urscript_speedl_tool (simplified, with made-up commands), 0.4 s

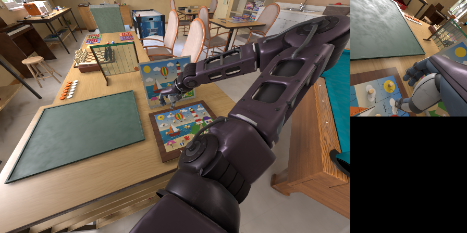R -35 372 405, -3 100 0, -83 -3 56, 31, tips 12 17 105, 20 62 105, 5 61 105, -8 34 55, -18 33 50. Base. Head -60 48. Camera 511, 0 74 67, 100 0 0

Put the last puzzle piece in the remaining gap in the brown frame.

speedl(in_tool([0.124, 0.025, -0.069, 0.05, -0.06, -0.30]), a=5)
rq_move(154)
set_thumb([0.000, 0.000, 0.000])
set_index([0.000, 0.000, 0.000])
set_middle([0.000, 0.000, 0.000])
set_ring([0.000, 0.000, 0.000])
set_little([0.000, 0.000, 0.000])
set_base([0.000, 0.000, 0.000])
set_head([0.00, 0.00])
